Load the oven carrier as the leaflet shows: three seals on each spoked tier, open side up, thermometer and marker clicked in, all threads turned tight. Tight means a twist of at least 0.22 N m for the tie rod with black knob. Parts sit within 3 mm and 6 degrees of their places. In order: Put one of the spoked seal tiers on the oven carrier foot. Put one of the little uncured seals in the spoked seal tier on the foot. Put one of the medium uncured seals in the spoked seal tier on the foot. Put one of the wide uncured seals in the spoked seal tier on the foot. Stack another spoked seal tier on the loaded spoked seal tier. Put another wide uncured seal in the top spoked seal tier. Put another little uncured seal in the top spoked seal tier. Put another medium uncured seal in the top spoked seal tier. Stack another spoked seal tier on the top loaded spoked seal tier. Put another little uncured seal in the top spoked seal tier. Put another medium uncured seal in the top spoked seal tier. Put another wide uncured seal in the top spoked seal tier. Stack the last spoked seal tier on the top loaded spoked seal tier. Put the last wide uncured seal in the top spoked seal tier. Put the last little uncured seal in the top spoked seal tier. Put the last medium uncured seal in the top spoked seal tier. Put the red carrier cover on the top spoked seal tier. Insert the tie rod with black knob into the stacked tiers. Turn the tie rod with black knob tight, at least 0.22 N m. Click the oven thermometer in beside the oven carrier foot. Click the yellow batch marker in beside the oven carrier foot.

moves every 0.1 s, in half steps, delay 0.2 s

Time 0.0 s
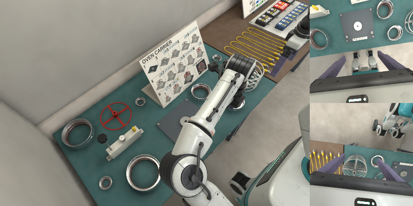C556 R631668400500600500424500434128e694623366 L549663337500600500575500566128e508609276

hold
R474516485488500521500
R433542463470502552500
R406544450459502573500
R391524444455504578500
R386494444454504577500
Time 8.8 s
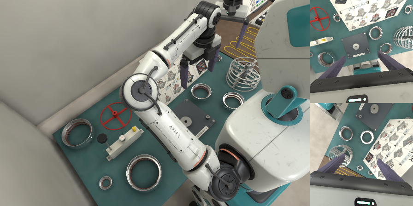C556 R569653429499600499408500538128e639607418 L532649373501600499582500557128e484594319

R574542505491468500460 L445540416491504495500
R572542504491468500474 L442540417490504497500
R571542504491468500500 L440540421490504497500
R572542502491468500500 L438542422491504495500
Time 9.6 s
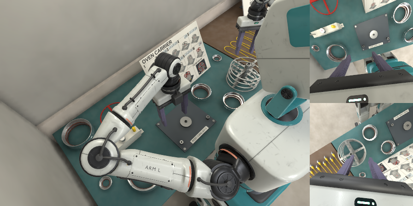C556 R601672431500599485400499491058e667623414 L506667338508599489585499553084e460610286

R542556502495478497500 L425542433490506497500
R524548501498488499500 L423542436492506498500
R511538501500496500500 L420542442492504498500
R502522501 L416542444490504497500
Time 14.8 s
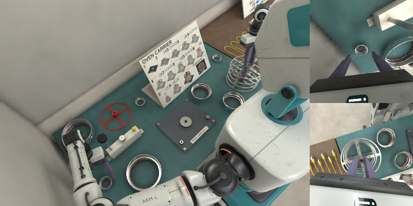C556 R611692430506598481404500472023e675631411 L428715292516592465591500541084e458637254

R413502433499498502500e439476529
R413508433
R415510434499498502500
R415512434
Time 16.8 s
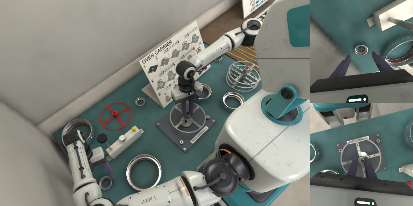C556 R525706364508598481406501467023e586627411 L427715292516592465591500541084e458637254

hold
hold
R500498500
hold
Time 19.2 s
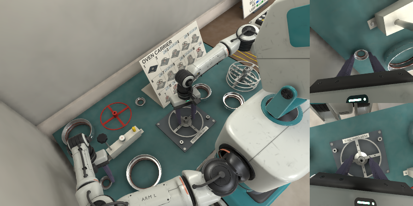C556 R524715363506598481406500467063e585632410 L428723292516592464591500541056e457639256

R500498500500500500540 L500500500500500500490
R500498500500500500528
hold
hold
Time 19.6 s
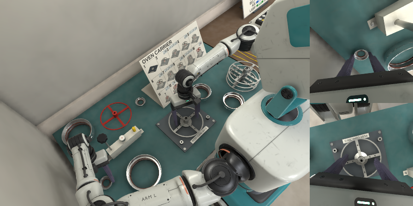C556 R524715363506598481406500467103e585632411 L428723292516592464591500541056e457639256

hold
hold
R500496500 L500496500
R500476500 L502474501
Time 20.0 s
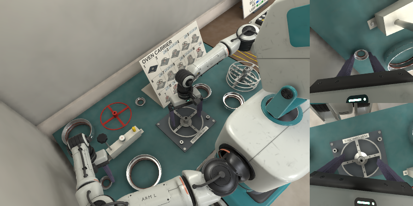C556 R524715363506598481406500467128e585632411 L428723292516592464591500541056e457639256

R504452502 L504448502
R527442512 L511422506
R554444522 L520410513500500500500
R576462531 L538416527502500501500e505480491
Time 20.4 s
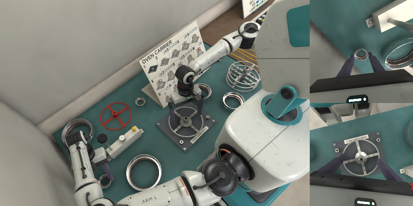C556 R525708364506598481406500467128e586630411 L429716292516592465591500541056e458638254

R589482536 L554430540503498499500e502478501
R595496539 L570454551503490499500
R597500540e598492529 L582474559504482500500
R597500540 L586484564504474502500
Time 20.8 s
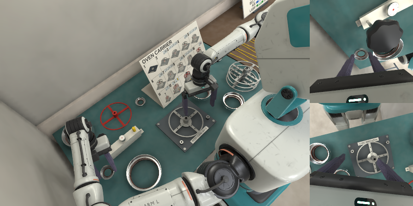C556 R542701371506598481406499467128e601624418 L438699299515593467591500542056e459634252

R597500538 L590488566504470500500
R597502540 L590494566504468500500
R597502540 L590496566504466500500
R597504540 L590498566503464499500
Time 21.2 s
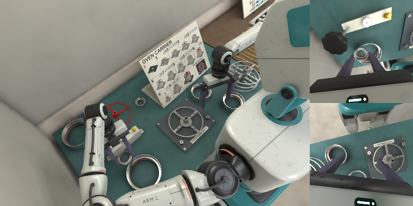C556 R563701379505598481406499467128e624624424 L457695313519594473581501558056e457632256

R591508537e606510484 L589498568501462498500
R578520532e587512481 L587500567499462497500
R561530526 L585502566500464496500
R539536516 L585502566500464496500e497488553
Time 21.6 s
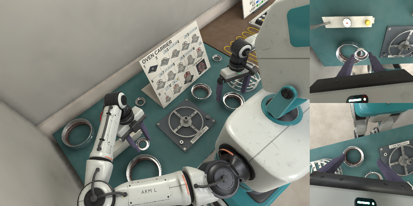C556 R583703388505598481406499467128e648627422 L476694327524595479563501578056e456630264

R517536507 L587502567500464496500e499486554
R504522502 L586504568501462494500e500492555
L588504569499462493500e502492556
R500500500 L589504568499464493500
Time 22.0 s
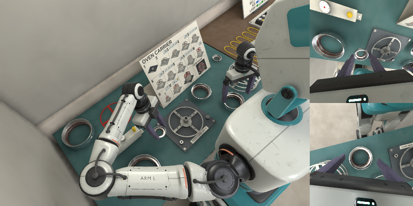C556 R590710391506598481406499467128e658631420 L495695341531594485540501592056e455628276

L589508568501466494500
L586514568503468495500
L582520564502470496500
L562534549501478498500
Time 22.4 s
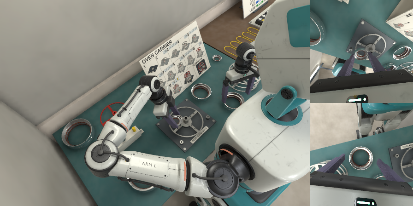C556 R590710391506598481406500467128e658631420 L514696355537593493515501599056e456626290

L541548533501486498500e509512539
L517548518e502514517
L505538507503498499500
L501522503
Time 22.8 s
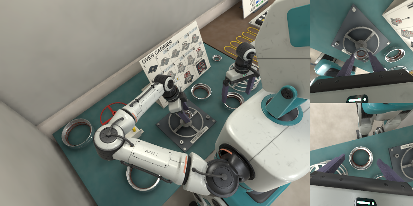C556 R590710391506598481406500467128e658631420 L525704364539592498501501600056e459628302

hold
hold
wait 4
R499516502 L498504499
R498530504 L496510498
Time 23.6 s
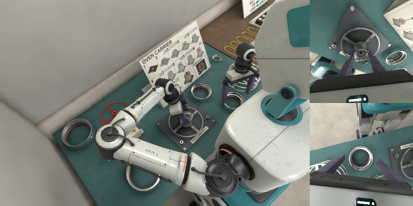C556 R590710391506598481406500467128e658631420 L526708364539592500501500600056e459630303

R496536503 L496518500
R497534501 L497524501
R500528500 L500530500
R500520500 L501530498
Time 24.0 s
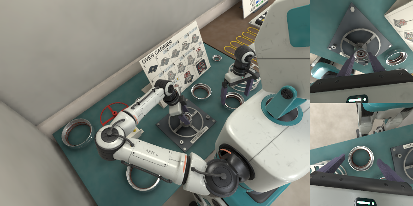C556 R590715391507598481406500467128e657633420 L525710364539592500501500600056e459631303

L500522500
R500502500 L500514500
L500508500
hold
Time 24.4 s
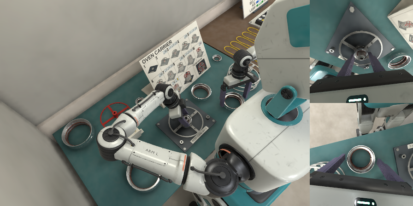C556 R590720391507598481406500467128e656635421 L525716364539592500501500600056e459634304

hold
R500500500501500498460 L500502500500500500513
R500500500501500498460
R500500500500500500460
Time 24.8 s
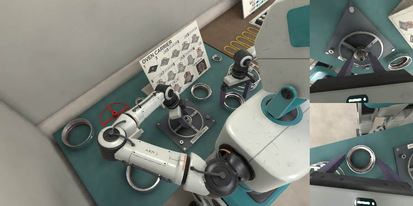C556 R590720391507598481406500467128e656635421 L525717364539592500501500600056e459635304

hold
R500500500500500500460
R500500500500500500490
R500484500500500500490 L500484500
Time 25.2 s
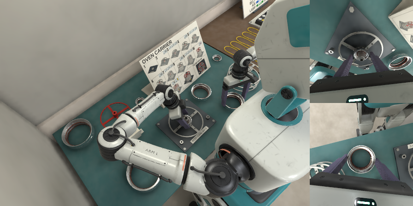C556 R590720391507598481406500467108e656635421 L525717364539592500501500600069e459635304

R498458499500502500490 L500456500
R485434494500504500500e496468498 L487434500501504503500e497464489
R468418488500510500500e478458504 L467424498500510504500e498460483
R444424477500514500500e449458511 L439434499501516507500e499466481
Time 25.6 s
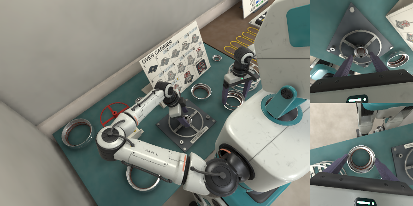C556 R589714391507598481405500468108e657634421 L525711364539592500501500600069e459633303

R420446467498514499500e416466517 L411456498501524512500
R403472460498514499500e394474516 L393478497500528513500
R396490456499516502500e389482509 L386492496501530514500
R396498456499518502500e391488501 L385498495503532515500
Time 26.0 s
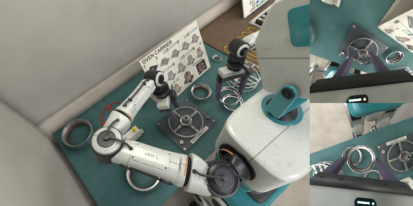C556 R576700385506598481403501477108e645625423 L509699364532595495515500599069e458626299

R396500456499518502500e395492494 L385500495505532516500
R395500458501518503500e395498485 L386502498507532517500
R395500458501518503500e400500479 L386502498507532517500
R395504458498516504500e404502472 L386502496507534517500
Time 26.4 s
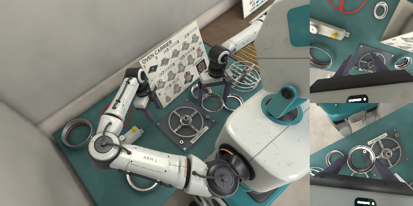C556 R553699376503598480401501490108e620622423 L484698363520598492538499592069e457625295

R397508459498516504500e408502465 L386500496509534516500
R412524465501514503500 L386500498510532515500
R436542475501508503500 L387500499510532515500
R464550487501504503500 L388502497512534516500
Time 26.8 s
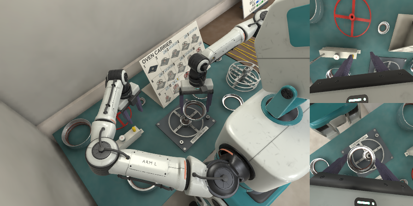C556 R531700366500598480400501502108e598622417 L459698362508600495560499580069e456626291

R483546498 L388500497513534514500
R497534501 L389500495512532511500e498502487
L388502497512530511500
L389502500512528511500
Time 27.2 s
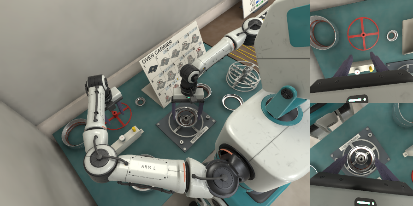C556 R524710363499598480400500505108e589627413 L435698361498600503578499563069e455628287

L390506498513528509500
L399514498511526508500
L412524499512522507500
L438534501509516505500
